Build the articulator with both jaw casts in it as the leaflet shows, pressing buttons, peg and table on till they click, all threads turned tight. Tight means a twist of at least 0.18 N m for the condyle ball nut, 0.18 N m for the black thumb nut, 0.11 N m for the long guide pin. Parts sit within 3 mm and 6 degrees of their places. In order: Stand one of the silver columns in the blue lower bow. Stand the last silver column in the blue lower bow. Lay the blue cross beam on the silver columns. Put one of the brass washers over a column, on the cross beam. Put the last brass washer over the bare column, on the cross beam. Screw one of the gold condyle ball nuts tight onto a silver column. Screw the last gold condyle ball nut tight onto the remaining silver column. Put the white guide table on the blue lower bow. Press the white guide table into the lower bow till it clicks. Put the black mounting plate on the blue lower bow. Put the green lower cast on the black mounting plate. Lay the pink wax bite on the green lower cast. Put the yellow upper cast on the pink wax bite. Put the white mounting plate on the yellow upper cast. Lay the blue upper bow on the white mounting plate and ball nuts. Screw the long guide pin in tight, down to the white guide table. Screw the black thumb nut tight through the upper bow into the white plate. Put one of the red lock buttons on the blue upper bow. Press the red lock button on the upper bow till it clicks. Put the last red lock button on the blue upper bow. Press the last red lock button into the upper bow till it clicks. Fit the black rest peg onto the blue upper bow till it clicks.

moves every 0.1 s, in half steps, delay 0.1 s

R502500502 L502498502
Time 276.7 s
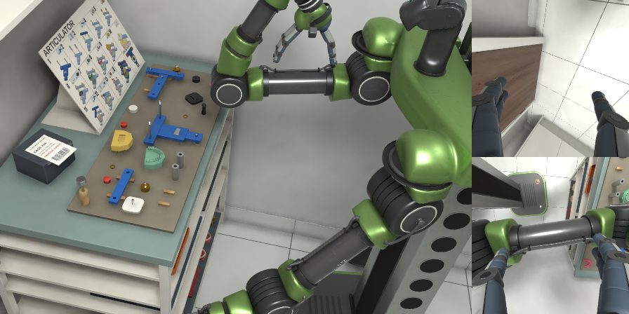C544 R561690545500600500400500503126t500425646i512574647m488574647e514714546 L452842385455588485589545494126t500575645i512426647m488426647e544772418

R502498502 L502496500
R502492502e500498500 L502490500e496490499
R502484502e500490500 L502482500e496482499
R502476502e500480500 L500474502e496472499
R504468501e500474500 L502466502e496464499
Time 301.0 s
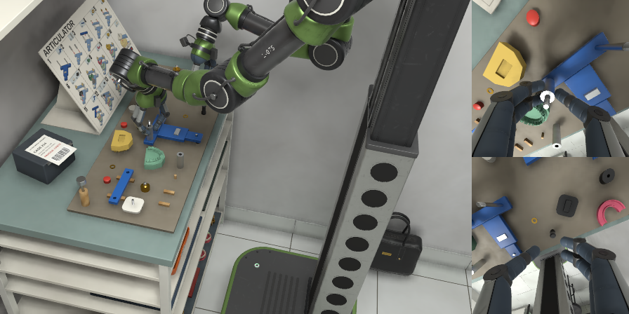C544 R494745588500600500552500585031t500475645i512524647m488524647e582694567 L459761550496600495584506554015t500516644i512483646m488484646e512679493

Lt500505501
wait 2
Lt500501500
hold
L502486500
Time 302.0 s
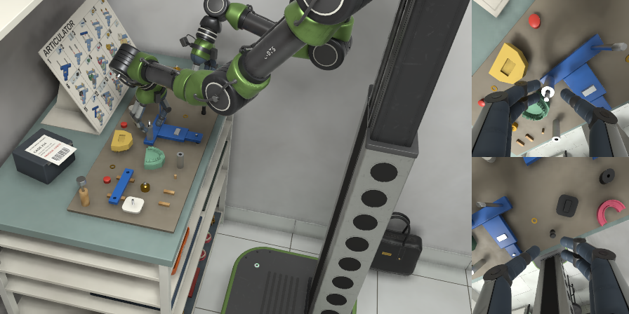C544 R494745588500600500552500585031t500475645i512524647m488524647e582694567 L459757550496600495584506554031t500525645i512476646m488476647e513679492

L497452484502536502500
L493470469510564518500
L492482453518586537500
L494494440519606553500
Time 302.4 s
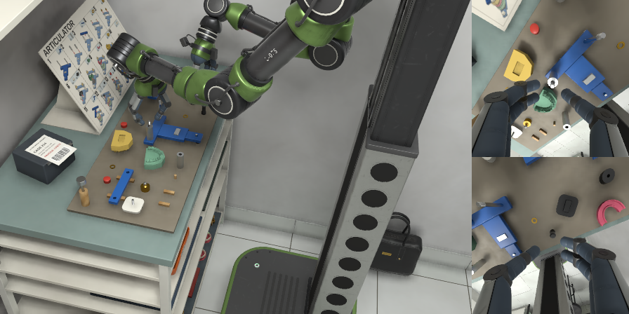C544 R494745588500600500552500585031t500475645i512524647m488524647e582694567 L458750548490600500593509535032t500526645i512476646m488476647e515681491

L493498436513616563500
L492502434496624560500
L491504437476630552500
L487506439457634540500
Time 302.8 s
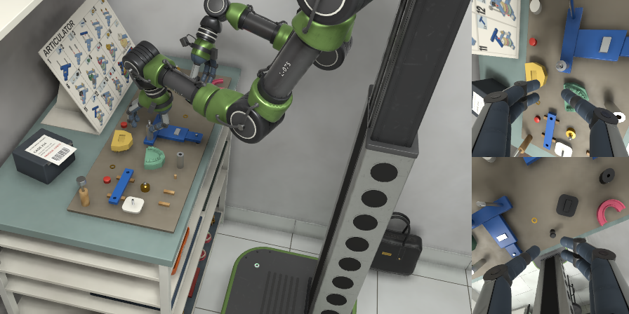C544 R495745588500600500552500585031t500475645i512524647m488524647e582694567 L456750538465592520589539477032t500526645i512476646m488476647e527688480

R500500498 L484508444445634532500
R497502484498494500500 L482508444439634523500
R494502462498486500500 L484510444435634513500
R489508429500470500500 L486510444437634503500
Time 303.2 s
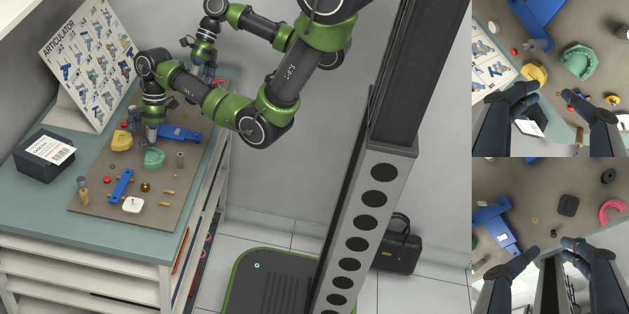C544 R494745587500600500551500586031t500475645i512524647m488524647e582694567 L453751529465591521540535416032t500526645i512476646m488476647e533690478

R484512395500452500500 L485510446438634495500
R479520370500436500500 L483510446444636485500
R474524356498422500500 L482512444448636478500
R473526350498414500500 L481514441456640476500
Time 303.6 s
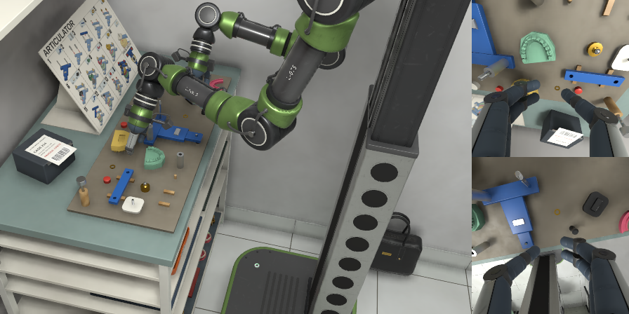C544 R491748571501600500527499596031t500475645i512524647m488524647e581694568 L451753521481597512470505405032t500526645i512476646m488476647e534691477

R472526348498410500500 L481516439465642479500
R472524346498412500500 L482516434476642485500
R474522348498414500500 L482518432485640489500
R476518358498426500500 L482518434493626495500
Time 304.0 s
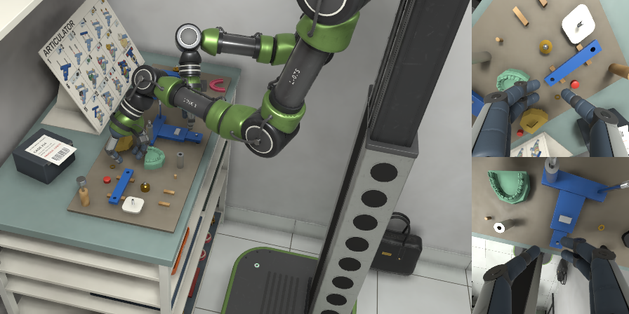C544 R487752548501600501480500598031t500475645i512524647m488524647e571694569 L448756512499600501412500452032t500526645i512476646m488476647e536692473

R480512375498440500500 L481518439498610500500
R484508401498458500500 L485514450500584502500
R490504431498472500500 L488512462501560504500
R493502458498484500500 L493506475501536504500
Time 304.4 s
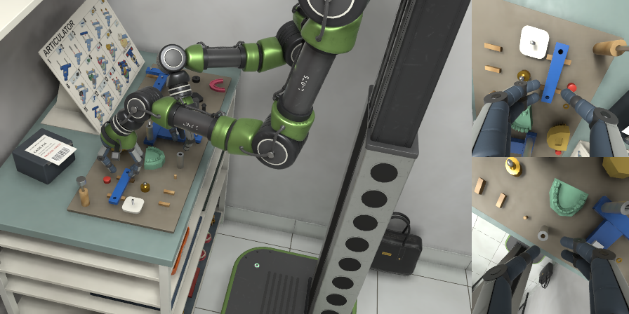C544 R483754529500600501450500586031t500475645i512524647m488524647e559692565 L445759502501600500400501508032t500526645i512476646m488476647e541693467

R498500480 L497504486500520502500
hold
hold
hold
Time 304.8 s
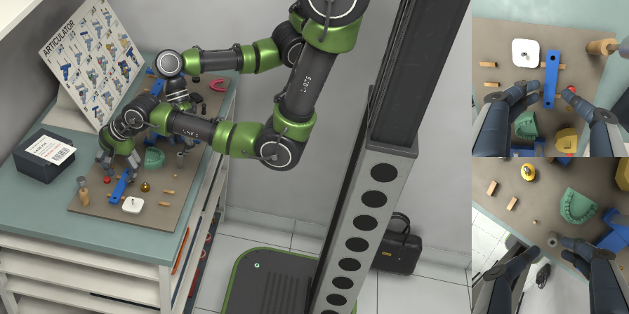C544 R483755525500600500445500584031t500475645i512524647m488524647e556692563 L445760500500600500402500520032t500526645i512476646m488476647e542693466

R502498500
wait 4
L505498503
hold
hold
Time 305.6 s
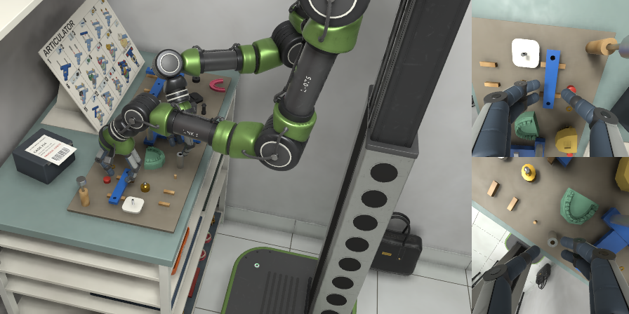C544 R483755525500600500445500584031t500475645i512524647m488524647e556692563 L445760500500600500402500520032t500526645i512476646m488476647e542693466

hold
hold
R503514504
R501530506
R501546506
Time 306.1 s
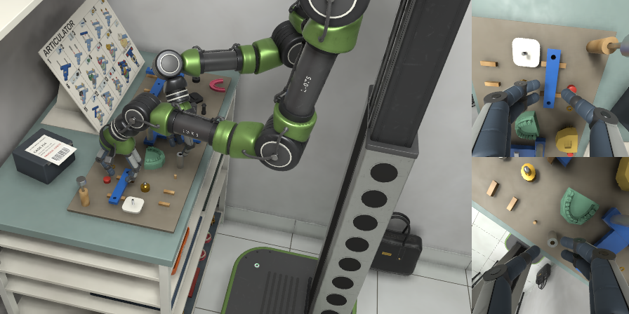C544 R483756525500600500445500584031t500475645i512524647m488524647e556692563 L445760500500600500402500520032t500526645i512476646m488476647e542693466

R501550504500500502500
R501546504
R502534502
R502520502
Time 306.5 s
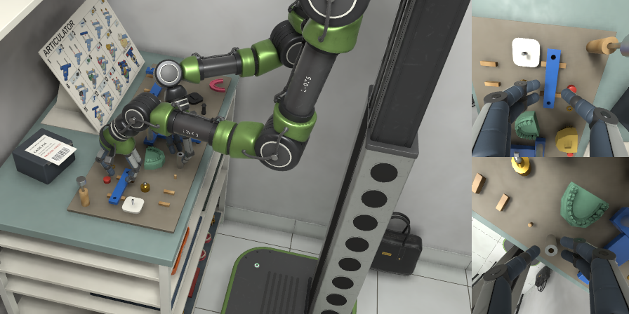C544 R483763526500600500445500584031t500475645i512524647m488524647e555691563 L445760500500600500402500520032t500526645i512476646m488476647e542693466

hold
hold
R502500500t500504500i500495500m500495500
Rt500511500i500488500m500488500
Rt500504499i500497499m500497499
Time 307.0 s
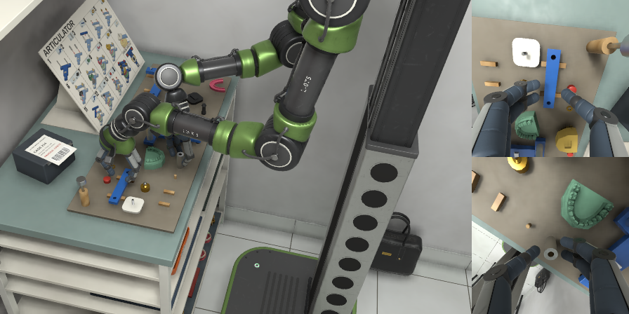C544 R483765526500600500445500584030t500476645i512523647m488523647e555691563 L445760500500600500402500520032t500526645i512476646m488476647e542693466

Rt500502500i500497500m500497500
Rt500501500i500499500m500499500
Rt500506499i500494499m500494499
Rt500502500i500497500m500497500
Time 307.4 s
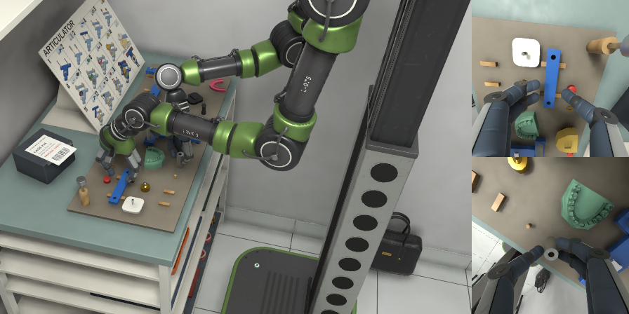C544 R483765526500600500445500584019t500481645i512517647m488517647e555691563 L445760500500600500402500520032t500526645i512476646m488476647e542693466

Rt500501500
Rt500505498i500496498m500496498
Rt500510496i500492497m500492497
Rt500511495i500491496m500491496
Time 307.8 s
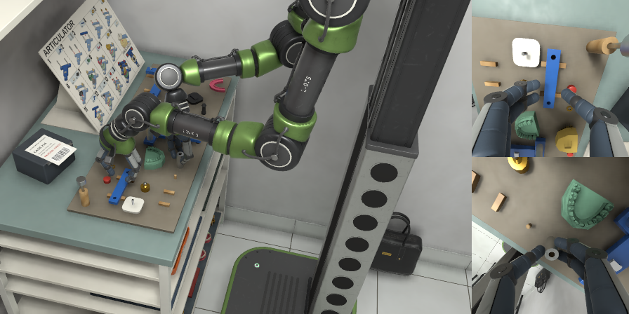C544 R483765526500600500445500584013t500484645i512514646m488515647e555691563 L445760500500600500402500520032t500526645i512476646m488476647e542693466

Rt500510496i500493498m500491497
Rm500490497
hold
hold
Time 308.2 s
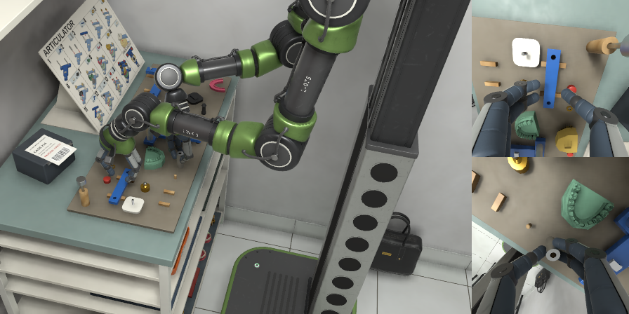C544 R483765526500600500445500584009t500487644i512512645m488514646e555691563 L445760500500600500402500520032t500526645i512476646m488476647e542693466

R502480500m500490496
R502462502
R501448504500502500500
R497440513500504500500
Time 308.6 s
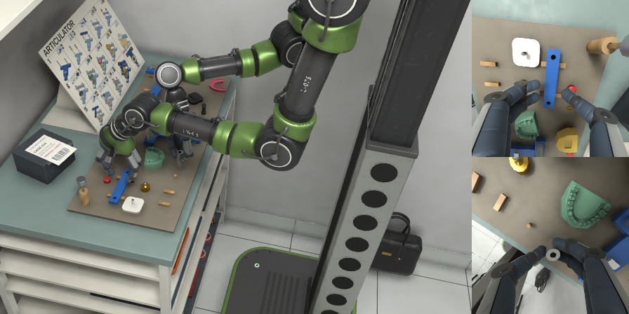C544 R483763526500600500445500584009t500487644i512512646m488514646e555691563 L445760500500600500402500520032t500526645i512476646m488476647e542693466

R487436544500514500500
R476436579500524500500
R462438614500538500500
R455442638500546500500
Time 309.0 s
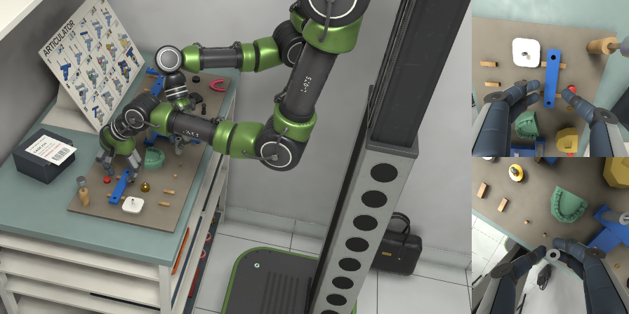C544 R481753531500600500450500587009t500487644i512512646m488514646e556692565 L445760500500600500402500520032t500526645i512476646m488476647e542693466

R450446653500552498500
R449452658500552500500
R451462647502546500500
R458470629502538500500
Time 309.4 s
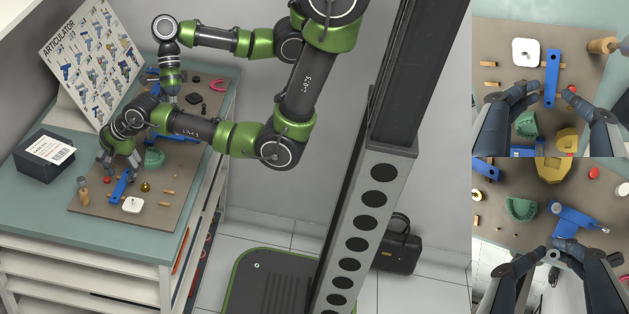C544 R473745553500600499475501597009t500487644i512512646m488514646e555691570 L445760500500600500402500520032t500526645i512476646m488476647e542693466

R468480601502528500500
R478488572502518500500
R488494541
hold
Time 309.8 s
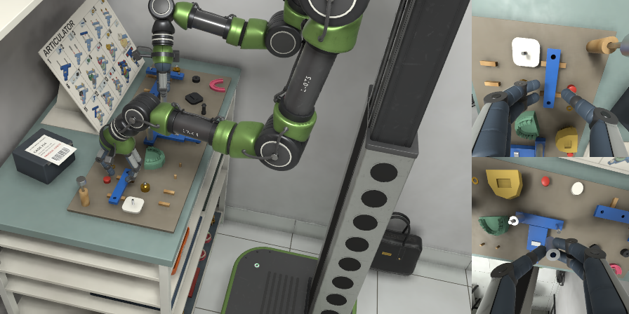C544 R466741571500600499492501600009t500487644i512512646m488514646e550690574 L445760500500600500402500520032t500526645i512476646m488476647e542693466

hold
hold
hold
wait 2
R496500499506500501500
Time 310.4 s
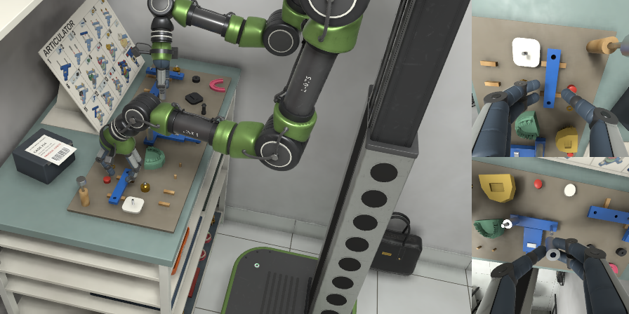C544 R466741574500600500494500600009t500487644i512512646m488514646e549690575 L445760500500600500402500520032t500526645i512476646m488476647e542693466

R489502498513500501500
R487508497515500503500
R489512496515500503500
R493516497
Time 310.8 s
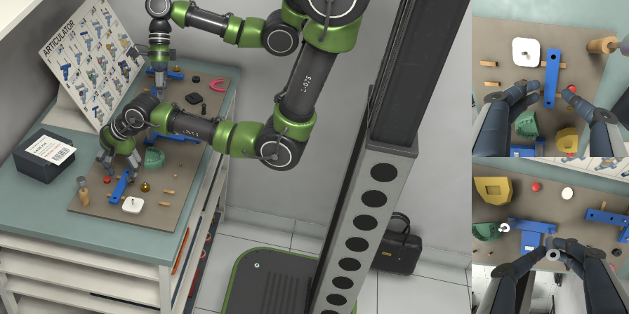C544 R464742574499600506494494600009t500487644i512512646m488514646e548690574 L445760500500600500402500520032t500526645i512476646m488476647e542693466

R498516498
R500516498
R502514500
hold
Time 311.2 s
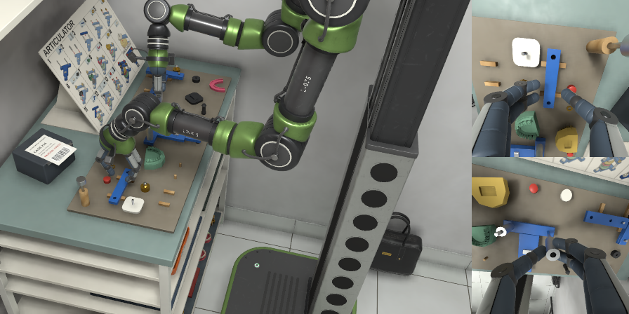C544 R463745574499600509494491599009t500487644i512512646m488514646e548690573 L445760500500600500402500520032t500526645i512476646m488476647e542693466

hold
Rt500508497m500489495
hold
hold
